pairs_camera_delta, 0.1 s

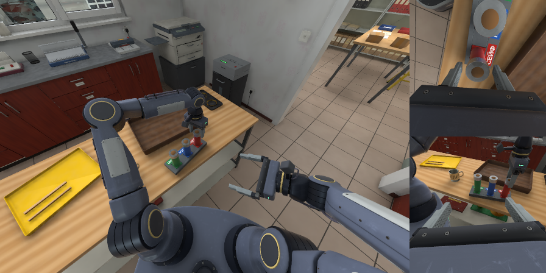R 118 120 476, -82 -11 56, 42 -77 47, 110. L -42 -21 738, 0 62 78, -84 -42 34, 61. Base. Camera 686, 0 -63 -78

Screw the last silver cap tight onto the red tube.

R: position x=+0 y=+0 z=+0 rotation rx=+0.1 ry=+0.0 rz=+0.0 | L: position x=+0 y=+0 z=+0 rotation rx=+0.0 ry=+0.1 rz=+0.1 grip=+1 | base forward=+0 left=+0 turn_left=+0.0
